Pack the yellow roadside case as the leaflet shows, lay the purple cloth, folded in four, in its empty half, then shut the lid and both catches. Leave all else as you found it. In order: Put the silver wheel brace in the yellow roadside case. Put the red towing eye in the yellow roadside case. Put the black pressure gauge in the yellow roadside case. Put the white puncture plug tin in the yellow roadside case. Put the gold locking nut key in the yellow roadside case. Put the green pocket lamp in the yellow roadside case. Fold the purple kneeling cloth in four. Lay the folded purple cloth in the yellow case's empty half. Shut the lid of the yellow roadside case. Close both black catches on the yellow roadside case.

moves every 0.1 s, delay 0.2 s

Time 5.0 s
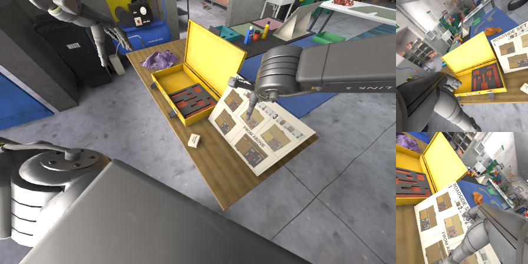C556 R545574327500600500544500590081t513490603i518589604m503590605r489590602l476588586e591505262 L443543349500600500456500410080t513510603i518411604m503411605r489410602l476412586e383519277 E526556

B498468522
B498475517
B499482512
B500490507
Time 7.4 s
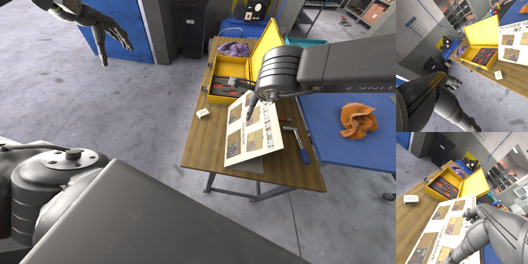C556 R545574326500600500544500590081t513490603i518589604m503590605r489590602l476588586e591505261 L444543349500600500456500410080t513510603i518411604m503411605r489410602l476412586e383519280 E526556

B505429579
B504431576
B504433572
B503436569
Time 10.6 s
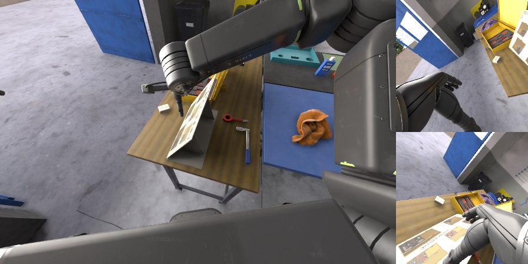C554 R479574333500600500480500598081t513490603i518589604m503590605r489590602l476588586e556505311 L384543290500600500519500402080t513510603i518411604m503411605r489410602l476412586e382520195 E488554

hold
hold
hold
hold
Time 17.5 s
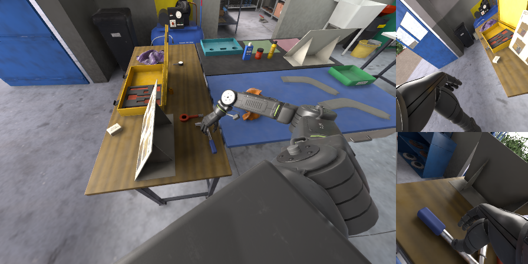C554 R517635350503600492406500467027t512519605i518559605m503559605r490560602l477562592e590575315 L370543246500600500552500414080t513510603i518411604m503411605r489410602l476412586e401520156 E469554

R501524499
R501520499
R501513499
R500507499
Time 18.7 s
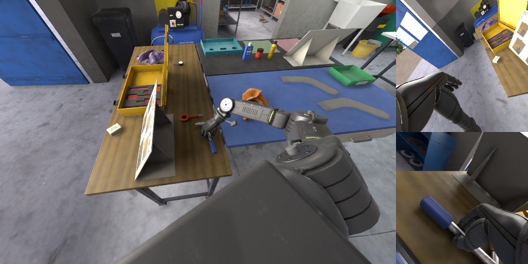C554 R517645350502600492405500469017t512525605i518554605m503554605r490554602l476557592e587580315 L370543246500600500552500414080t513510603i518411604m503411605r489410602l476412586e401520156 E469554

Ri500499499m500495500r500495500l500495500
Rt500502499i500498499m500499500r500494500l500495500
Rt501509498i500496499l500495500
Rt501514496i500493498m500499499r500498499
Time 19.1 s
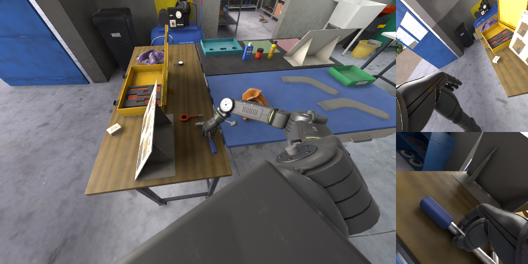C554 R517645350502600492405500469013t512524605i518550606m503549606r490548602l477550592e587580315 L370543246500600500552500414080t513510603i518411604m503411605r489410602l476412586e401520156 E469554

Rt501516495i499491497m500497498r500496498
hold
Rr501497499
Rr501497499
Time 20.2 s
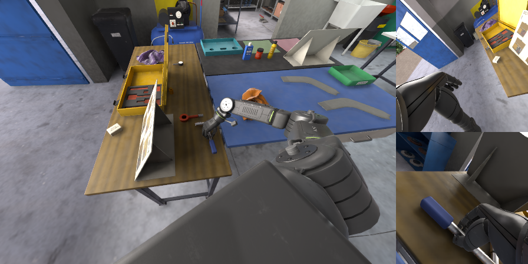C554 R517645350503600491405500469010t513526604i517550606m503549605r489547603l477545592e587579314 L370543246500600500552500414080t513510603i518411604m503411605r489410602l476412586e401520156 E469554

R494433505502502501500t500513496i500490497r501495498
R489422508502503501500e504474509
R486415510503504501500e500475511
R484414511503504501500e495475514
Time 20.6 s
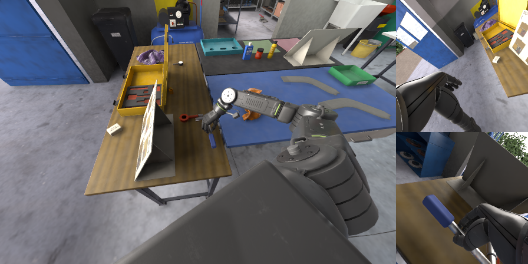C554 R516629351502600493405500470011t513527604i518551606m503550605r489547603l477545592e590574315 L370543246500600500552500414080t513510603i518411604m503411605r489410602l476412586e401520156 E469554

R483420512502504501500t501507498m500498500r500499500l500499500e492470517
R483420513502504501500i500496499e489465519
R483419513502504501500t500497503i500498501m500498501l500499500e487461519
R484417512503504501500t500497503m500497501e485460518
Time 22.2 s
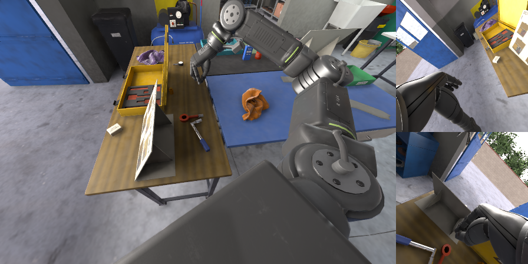C554 R503567361500600500402500479000t512535604i518543606m503542604r490542602l477544592e583546327 L370543246500600500552500414080t513510603i518411604m503411605r489410602l476412586e401520156 E469554

Rt501467498i497534496m501501468r501496462l505490466
Rt500476497i496521496l501498471
Rt500486497i498510497l498504482
Rm500501498
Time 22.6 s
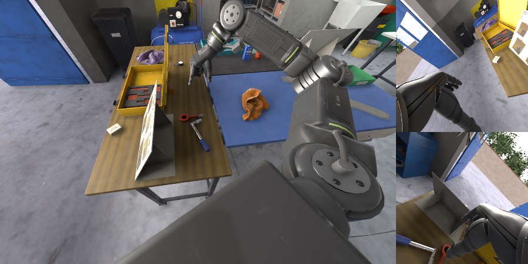C554 R503567361500600500402500479048t513499606i515583606m505535566r492530563l484529562e583546327 L370543246500600500552500414080t513510603i518411604m503411605r489410602l476412586e401520156 E469554

Rr500500499l500501497
Rt500501500r500501498
R501503500499502500500t500507501i500494501
R501510502497506500500t499512501i499489502e503499499
R501521506494512501500t500514501i500489501e507500497
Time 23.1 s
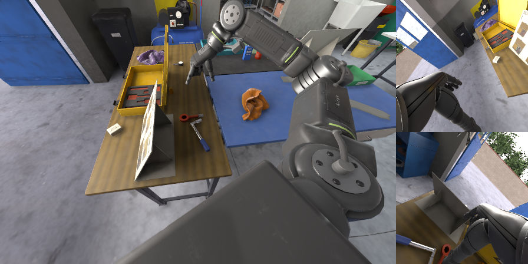C554 R503567361500600500402500479060t513490603i513589604m505537563r492533557l482533551e583546327 L370543246500600500552500414080t513510603i518411604m503411605r489410602l476412586e401520156 E469554

R501533509492518501500t500512500i500488500
R502543512489524502500t500511500i500489500
R502550514487528502500t500512500i500489500
R503554516486530502500t500505500
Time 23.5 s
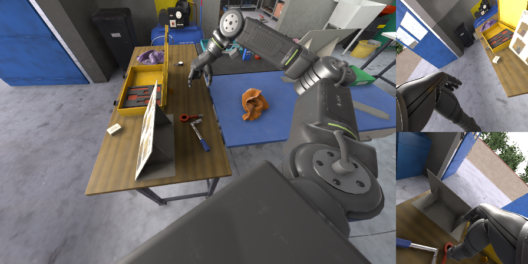C554 R503573363499600494400498490038t513505605i513575605m505537563r492533556l482533551e584547327 L370544246500600500552500414080t513510603i518411604m503411605r489410602l476412586e401520156 E469554

R503556516486530503500t500502500i500495500
R503557516487531504500t500502500i500496500
R503557515487531505500t500500499i500498500
R503557515488531506500t500506499i500493499m500500498r500501498l500500499
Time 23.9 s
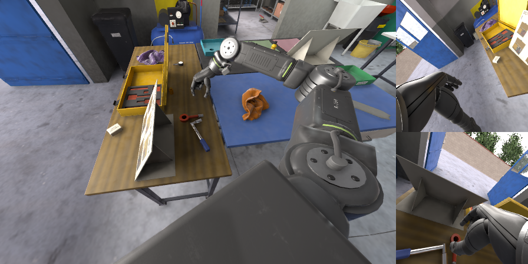C554 R504590368493598480403497522024t513514605i513564606m505537563r492533556l482533551e586551325 L370543246500600500552500414080t513510603i518411604m503411605r489410602l476412586e401520156 E469554

R503557515488531507500t500502500i500499500m500500499r500500499
R503557515489531508500t500504500i500495499r500500499
R504557514489531509500t500499500i500502500m500500501r500500501
R504556514490530509500t500499500
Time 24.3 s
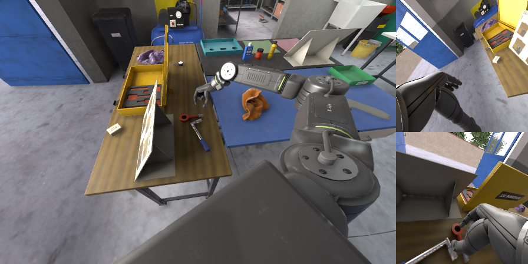C554 R504608372478593471416497554018t513518604i513559605m505537561r492534555l482533550e587557324 L370543246500600500552500414080t513510603i518411604m503411605r489410602l476412586e401520156 E469554

R504554513491529509500
R503546511492525508500
R502535508494520507500
R502523505497514504500
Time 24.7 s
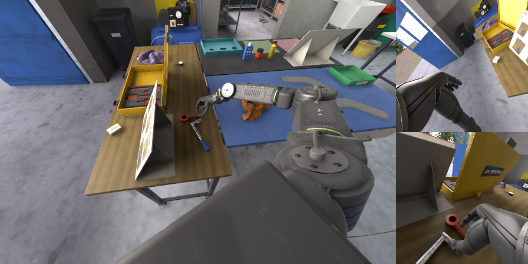C554 R504627377459586470439499579019t513517604i513561605m505537562r492534556l482533550e586564323 L370543246500600500552500414080t513510603i518411604m503411605r489410602l476412586e401520156 E469554

hold
R501504500500503501500
hold
hold
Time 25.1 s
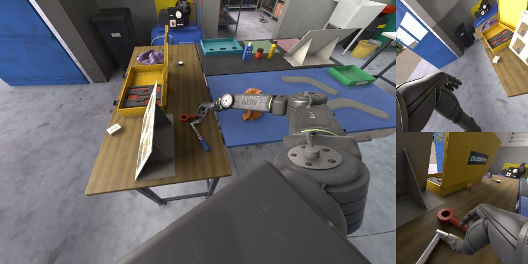C554 R504636380449582474455500589019t513517604i513561605m505537562r492534556l482533550e584568322 L370543246500600500552500414080t513510603i518411604m503411605r489410602l476412586e401520156 E469554

R500499500500500500500
R500501500
R500505499
R499510499e495504502
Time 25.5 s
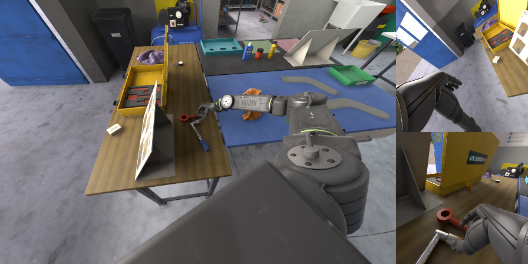C554 R504636380449582474455500589019t513517604i513561605m505537562r492534556l482533550e584568322 L370543246500600500552500414080t513510603i518411604m503411605r489410602l476412586e401520156 E469554

R499516499
R499519500
R500519499
R501516499
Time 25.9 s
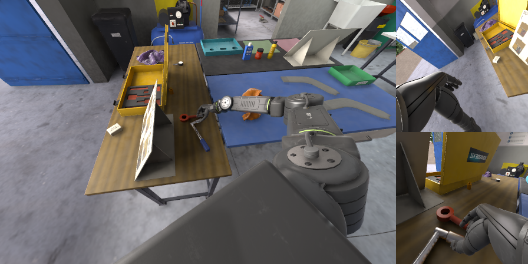C554 R504640380449582474455500589019t513517604i513561605m505537562r492534556l482533550e583569323 L370543246500600500552500414080t513510603i518411604m503411605r489410602l476412586e401520156 E469554

R501510499
R501505499
hold
Rt500503500i500498500
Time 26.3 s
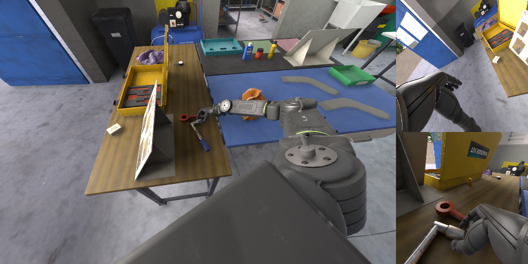C554 R504645380449582474455500589019t513517604i513561605m505537562r492534556l482533550e581573322 L370543246500600500552500414080t513510603i518411604m503411605r489410602l476412586e401520156 E469554

Rt500505500i500496500
hold
Rt500504500i500496500
Rt500499500i500496500
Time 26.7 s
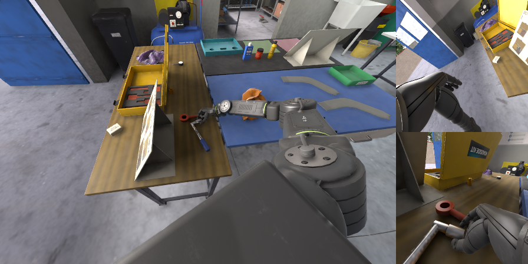C554 R504645380449582474455500589015t513520604i513559605m505537562r492534556l482533550e581573322 L370543246500600500552500414080t513510603i518411604m503411605r489410602l476412586e401520156 E469554

Ri500496500
Ri500496500
Rt500505499i500497499r500500499
Rt501510498i501493498m500500498r500500498l500500499
Rm500500497r500500497l500500498
Ri501493498
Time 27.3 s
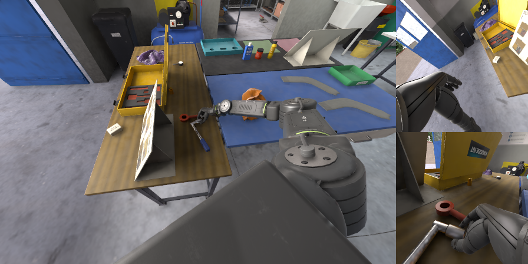C554 R504645380449582474455500589013t513520604i513555605m505537562r492534556l482533550e581573322 L370543246500600500552500414080t513510603i518411604m503411605r489410602l476412586e401520156 E469554

Ri501492498m500500497r500500498l501500498
Rt501509498r500500498l501500498
Rm500500497r500500498
Rr500500498l500500498
Ri501491497m500500497r500500498
Rt501510498r500500498l500500498
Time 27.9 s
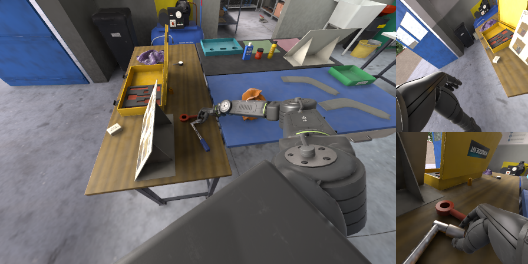C554 R504645380449582474455500589011t513522604i513554605m505537557r492533551l483533546e581573322 L370543246500600500552500414080t513510603i518411604m503411605r489410602l476412586e401520156 E469554

Rm500500498r500501498
Rm500501498l500501499
Rt501511497r500501499l500501499
Ri502490497e500504498
Rr499501499l500501499
R501495500500502500500e503502497
R502489499500504500500t501511497i501489497
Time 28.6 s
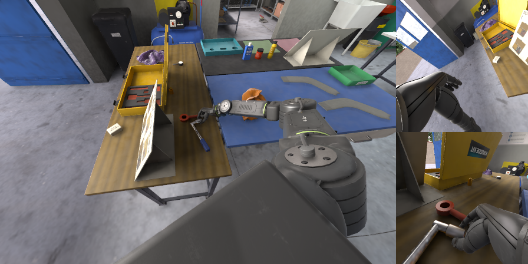C554 R504645380449582474455500589011t513522604i513554605m505538553r492534548l482534543e581574322 L370543246500600500552500414080t513510603i518411604m503411605r489410602l476412586e401520156 E469554

R502483498500506500500r500501499
R503480497501508499500
R502480495500510498500
R501480493500512498500
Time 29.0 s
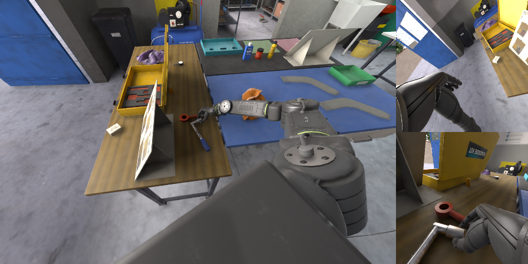C554 R504643380448582476458500591011t512522604i513554605m505538553r491535547l482535543e583573321 L370543246500600500552500414080t513510603i518411604m503411605r489410602l476412586e401520156 E469554

R498480491501513496500
R495481491502515492500
R492483492504514487500
R488486493506511482500
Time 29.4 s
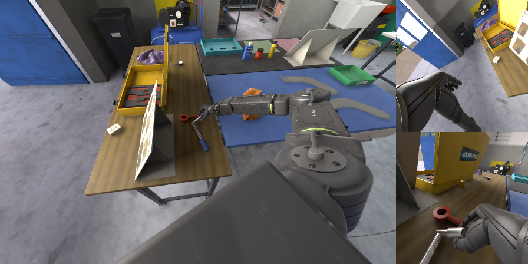C554 R504637378448584482469501595011t511523604i513555605m505538553r492536547l482535543e586565322 L370543246500600500552500414080t513510603i518411604m503411605r489410602l476412586e401520156 E469554

R485490493506507479500
R483494493506504477500
R482497492505502477500
R482498491505500476500
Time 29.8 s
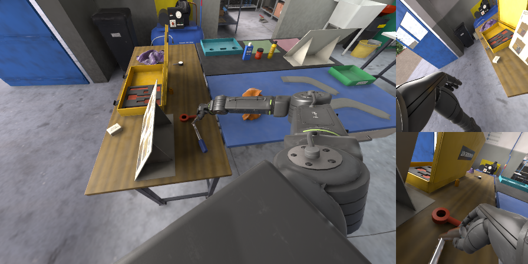C554 R501633376463592492482501598011t511523604i513555605m505538553r492536547l482535543e585567323 L370543246500600500552500414080t513510603i518411604m503411605r489410602l476412586e401520156 E469554

R483499491504500478500
R486500492503500481500
R490500494502500486500
hold
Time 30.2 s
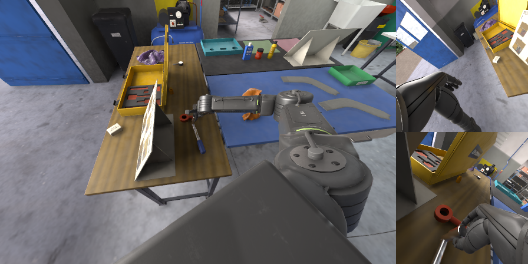C554 R496633374488599498484500599011t512523604i513555605m505538553r492536547l482535543e575570327 L370543246500600500552500414080t513510603i518411604m503411605r489410602l476412586e401520156 E469554

hold
hold
hold
R499501499501497497500
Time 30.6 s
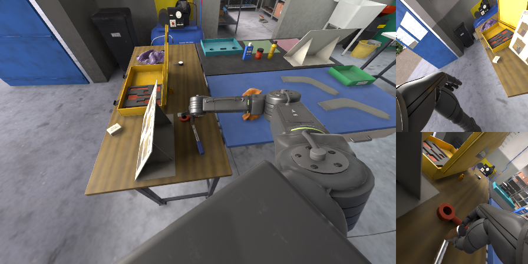C554 R494633373500600500484500599011t512523604i513555605m505538553r492536547l482535543e570571329 L370543246500600500552500414080t513510603i518411604m503411605r489410602l476412586e401520156 E469554

R497501498501495494500t502509498i501491497e491498504
R493502497502495490500t502508499
R490502496503496487500t501507499i501492498
R488502496503497488500i501493498
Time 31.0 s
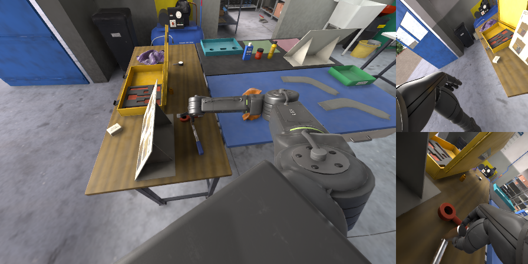C554 R493633373504600501481500598011t513523604i513555605m506538553r492536547l482535543e568571330 L370543246500600500552500414080t513510603i518411604m503411605r489410602l476412586e401520156 E469554

R487502495502498491500
R486503495501499494500
R486503495t502507499
R487504496500500499500t503507499i501494499r500500501l500500501
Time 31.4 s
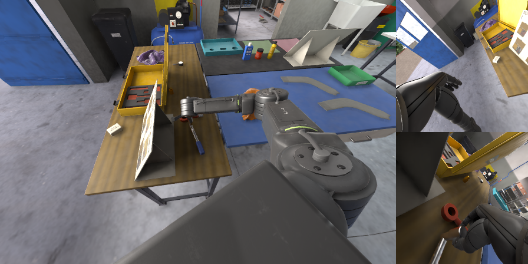C554 R490633372516599504477500597011t512522604i513555605m506538553r492536547l482535543e562571332 L370543246500600500552500414080t513510603i518411604m503411605r489410602l476412586e401520157 E469554

R488505496500500501500m500500501
Ri501494499
hold
R499503499
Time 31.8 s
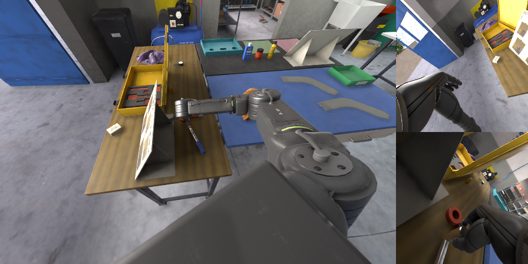C554 R486634370518598504477500597011t511522604i513554605m506538553r492536548l482535543e557572333 L370543246500600500552500414080t513510603i518411604m503411605r489410602l476412586e401520157 E469554

hold
hold
R505500500499498503500
R510499501499497504500
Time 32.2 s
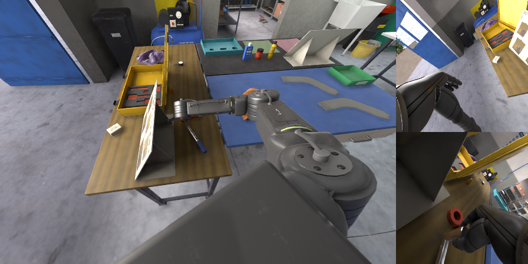C554 R485634370518598504477500597011t512523604i513554605m506538554r492536548l482535544e556573332 L370543246500600500552500414080t513510603i518411604m503411605r489410602l476412586e401520157 E469554

R517499502498498506500
R524499502498500506500
R528499502498501507500
R530500502498502507500e530491493
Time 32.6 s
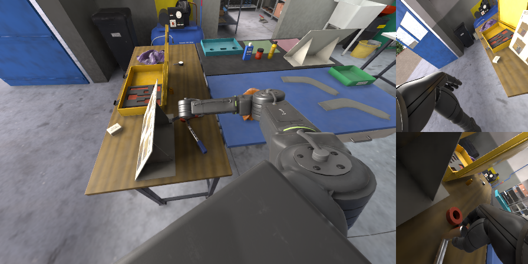C554 R488634370513599503475500597011t514523604i513555605m506538554r492536548l482535544e560572332 L370543246500600500552500414080t513510603i518411604m503411605r489410602l476412586e401520156 E469554

R529500502499502507500t499505498
R529500501499502506500
R527500501499502506500
R523500501499502505500t497504499i501495499
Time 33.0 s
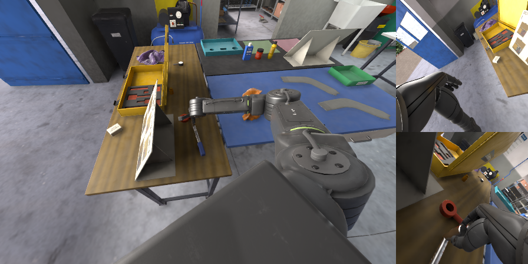C554 R496634371506600501477500597011t516523604i513555605m506538554r492536548l482535544e570570329 L370544246500600500552500414080t513510603i518411604m503411605r489410602l476412586e401520156 E469554

R516500501499502504500t498501500i500498500
R509500500t500499500i500501500
Ri500502500
Rt500498500i500502500
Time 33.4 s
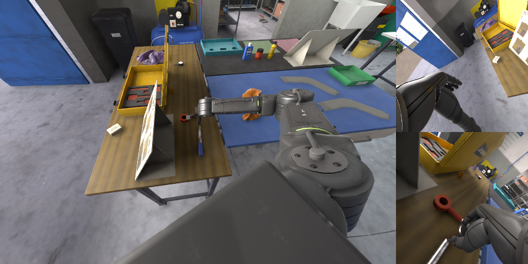C554 R503634371500600500479500598011t516523604i512556605m506538554r492536548l482535544e577568327 L370544246500600500552500414080t513510603i518411604m503411605r489410602l476412586e401520156 E469554

Rt500497500i500503500
Rt499494500i500506500m500500501r500500501l500499501
Rt498493500i500506500m500499504r500498503l500499503
Rt497495500i500505500m500499506r500498503l500500503
